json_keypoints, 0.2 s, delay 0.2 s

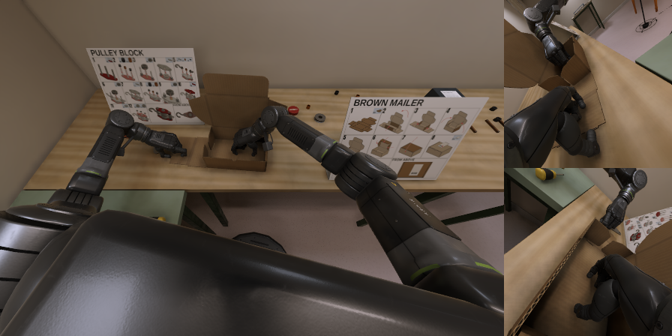R 445 147 17, 0 1 -100, -17 99 1, 38, tips 15 8 123, 15 79 125, 7 43 74, -10 40 66, -22 39 60. L 370 424 -1, 3 -12 -99, -23 97 -12, 28, tips 16 -17 107, 16 -77 108, 6 -43 74, -9 -40 66, -21 -39 59. Base. Head 14 59. Camera 53 18 595, 49 12 -86, 24 -97 0
{"right": {"points": [444.1, 145.3, 136.7, 449.5, 118.3, 16.3, 439.7, 175.8, 17.1], "thumb": [15.4, 8.0, 123.5], "index": [14.8, 79.3, 125.0], "middle": [6.5, 43.2, 74.0], "ring": [-9.6, 40.0, 66.2], "little": [-21.5, 38.8, 59.7]}, "left": {"points": [366.4, 437.6, 118.6, 364.4, 447.1, -3.5, 375.6, 400.3, 2.3], "thumb": [15.7, -16.8, 106.6], "index": [16.0, -77.1, 107.6], "middle": [6.5, -43.4, 73.8], "ring": [-9.5, -40.4, 66.1], "little": [-21.0, -39.0, 59.5]}, "base": [0.0, 0.0, 0.000], "head": [0.238, 1.038]}

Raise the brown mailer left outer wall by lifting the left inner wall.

{"right": {"points": [443.9, 139.4, 115.3, 446.8, 119.5, -4.7, 440.3, 158.3, -4.8], "thumb": [15.5, 20.8, 123.6], "index": [16.4, 73.0, 125.6], "middle": [6.5, 43.2, 74.2], "ring": [-9.6, 40.1, 66.2], "little": [-21.2, 38.6, 59.0]}, "left": {"points": [367.7, 431.3, 115.9, 365.3, 440.2, -6.1, 376.5, 393.5, -0.2], "thumb": [15.9, -16.5, 106.4], "index": [15.7, -77.8, 108.1], "middle": [6.5, -44.0, 73.9], "ring": [-9.5, -40.5, 65.4], "little": [-20.8, -39.0, 59.5]}, "head": [0.238, 1.036]}
